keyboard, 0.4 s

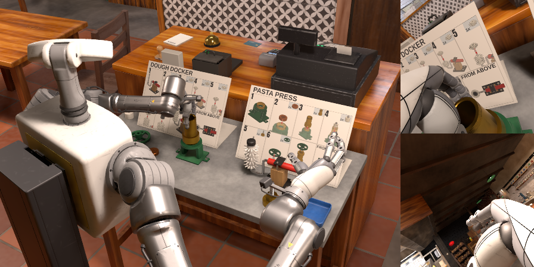R 243 727 982, 9 -2 100, 90 -43 -9, 104, tips 9 -10 133, 25 112 135, 7 113 135, -11 113 131. L -106 1000 1565, 2 100 -1, -18 -1 -98, 52, tips 13 -17 134, 25 -85 136, 7 -84 136, -11 -43 71. Base. Camera 1174, -4 56 83, 100 6 0

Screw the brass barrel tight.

L> q2 x18 thumb 0 -9 -2 index -1 2 -1 middle 0 2 -2 ring 0 0 -2
